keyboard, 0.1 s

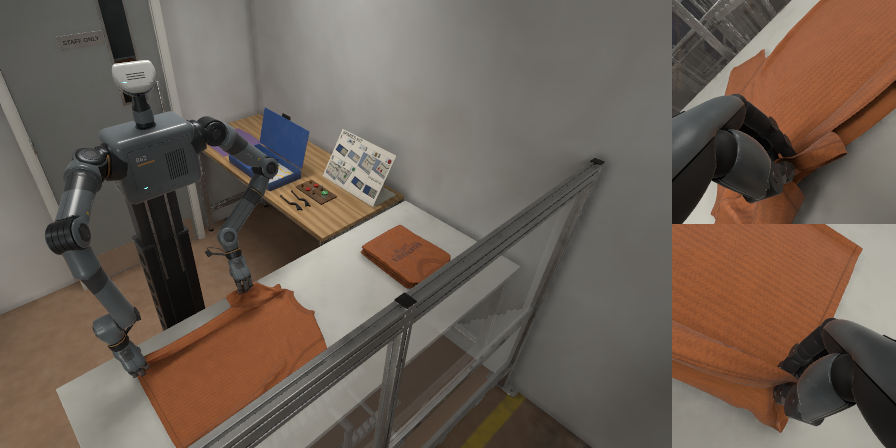R -647 1348 944, -10 92 38, 62 35 -70, 0, tips 18 47 120, 25 58 125, 6 55 124, -13 51 121. L -358 1306 1278, 0 100 1, -57 -1 82, 0, tips 17 -45 120, 25 -60 124, 6 -59 123, -13 -57 120. Base. Camera 2195, 1 60 80, 100 -2 0

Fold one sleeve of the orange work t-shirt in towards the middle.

L> d3 r7 s4
